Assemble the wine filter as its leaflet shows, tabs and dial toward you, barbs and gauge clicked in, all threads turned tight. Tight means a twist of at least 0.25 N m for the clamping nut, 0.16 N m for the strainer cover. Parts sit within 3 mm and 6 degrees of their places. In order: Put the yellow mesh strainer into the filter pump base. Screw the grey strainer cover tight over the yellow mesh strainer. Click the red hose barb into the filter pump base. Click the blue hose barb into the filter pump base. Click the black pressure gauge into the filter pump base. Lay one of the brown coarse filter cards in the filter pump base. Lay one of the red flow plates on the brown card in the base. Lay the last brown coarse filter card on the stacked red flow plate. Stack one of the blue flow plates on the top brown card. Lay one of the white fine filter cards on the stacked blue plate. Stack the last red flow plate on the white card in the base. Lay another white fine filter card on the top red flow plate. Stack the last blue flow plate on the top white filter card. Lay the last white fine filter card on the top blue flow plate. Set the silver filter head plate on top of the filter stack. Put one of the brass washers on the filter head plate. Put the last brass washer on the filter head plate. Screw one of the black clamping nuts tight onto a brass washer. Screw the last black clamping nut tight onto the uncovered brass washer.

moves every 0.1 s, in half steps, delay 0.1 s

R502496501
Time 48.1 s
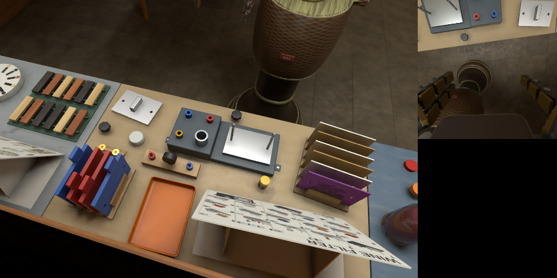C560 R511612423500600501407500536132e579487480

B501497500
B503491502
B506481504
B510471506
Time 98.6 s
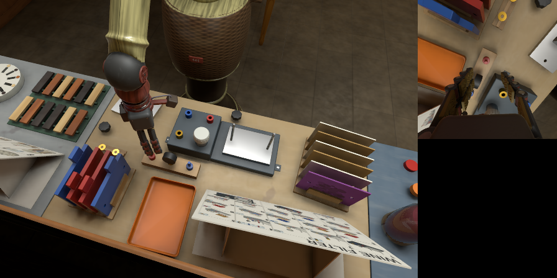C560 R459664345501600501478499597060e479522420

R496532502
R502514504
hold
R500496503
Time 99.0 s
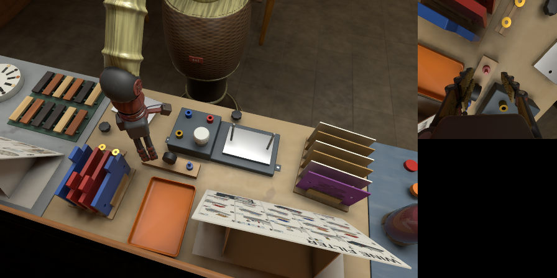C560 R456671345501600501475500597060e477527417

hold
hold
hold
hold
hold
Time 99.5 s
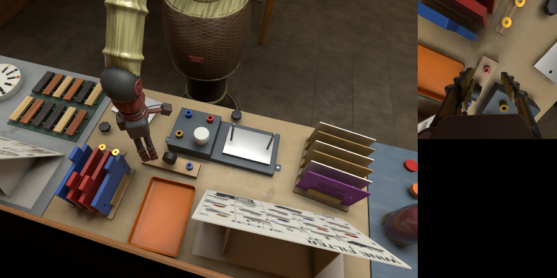C560 R456671345500600500475500597060e477527417

R500500503500500500478
R499514502
R500530500
R500542500
R500544500497500500500
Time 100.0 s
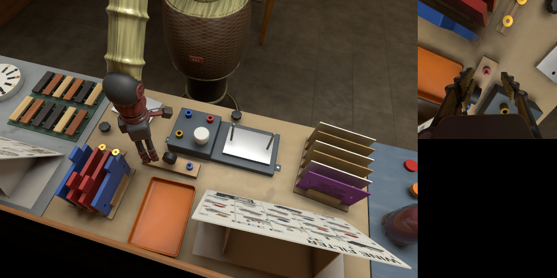C560 R457676345500600501475499597058e477529415

R499540502
R499532504
R499516504
hold
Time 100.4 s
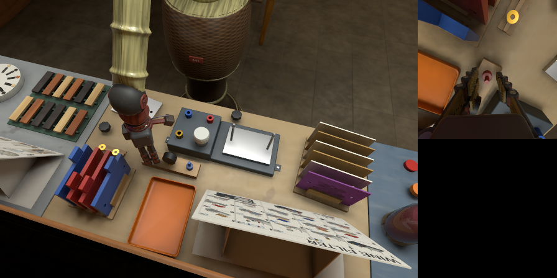C560 R457684345500600500475500597038e476534412

hold
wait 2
R499498502500500500462
hold
hold
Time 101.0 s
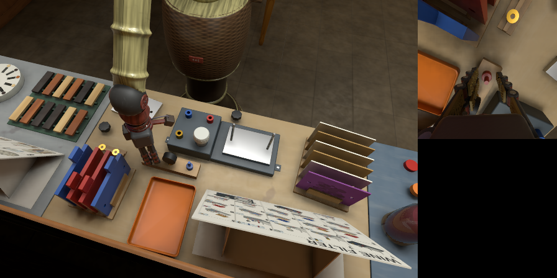C560 R457684345500600500475500597038e476535412

hold
hold
hold
hold
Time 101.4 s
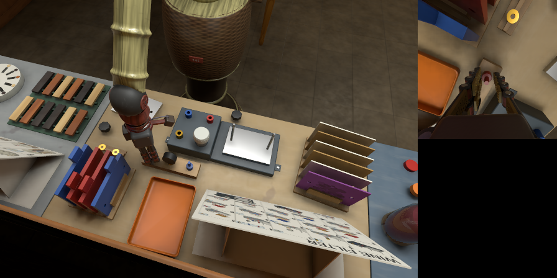C560 R457684345500600500475500597022e476535412

hold
hold
hold
hold
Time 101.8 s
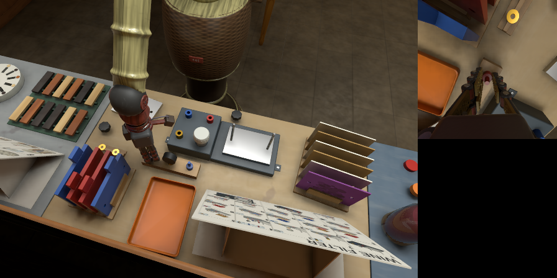C560 R457684345500600500475500597020e476535412

hold
R499492502
R499472502
R502450504
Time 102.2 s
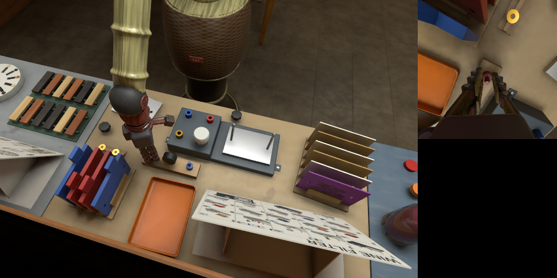C560 R457684345500600500475500597019e476535412

R510426510
R525418520
R546422535
R565436551
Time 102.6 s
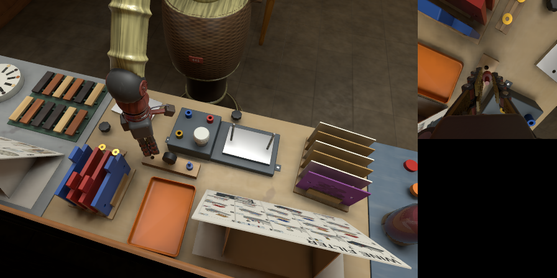C560 R459671346500600499475501597019e479526418

R578452560
R584466562503498500500
R587478564
R590484564
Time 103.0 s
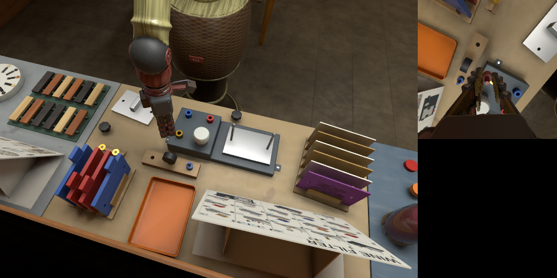C560 R473661357499600499475501597019e487514428

R592488563
R591492562
R586496559
R574498551
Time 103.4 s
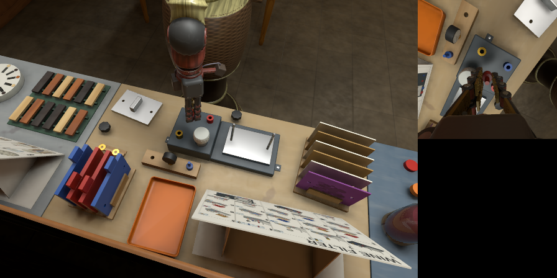C560 R492659369499600500474500597019e497508436

R553510535
R529524521
R511532508
R500530503
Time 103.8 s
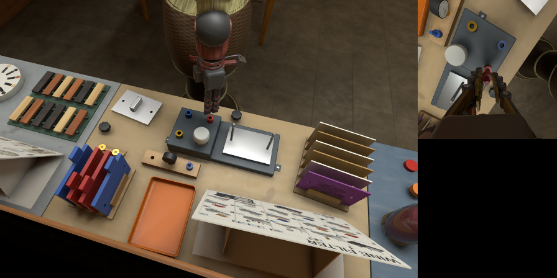C560 R504661377499600500474500597019e502507439

R499518502
hold
hold
hold
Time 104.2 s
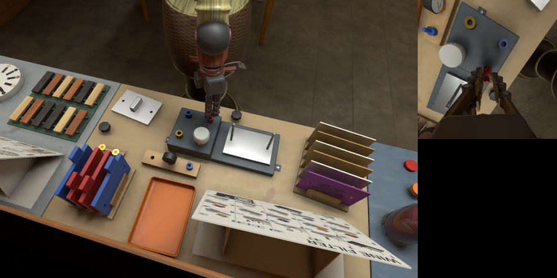C560 R504666377500600500474500597019e503509436

hold
hold
R498500503
R498504503
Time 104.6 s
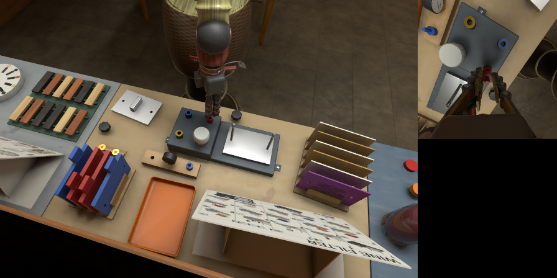C560 R504666377500600500474500597019e503509436

R499508504
R499508502
R499508502
R499508502
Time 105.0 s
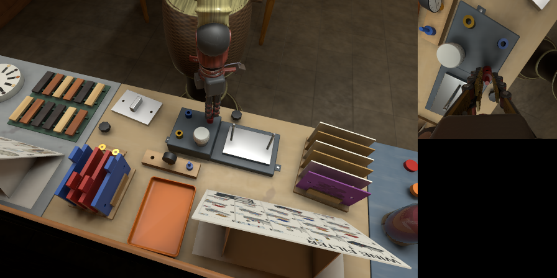C560 R504668377500600500474500597019e503510435

R498510503
R498510503
R498508503
R499504502
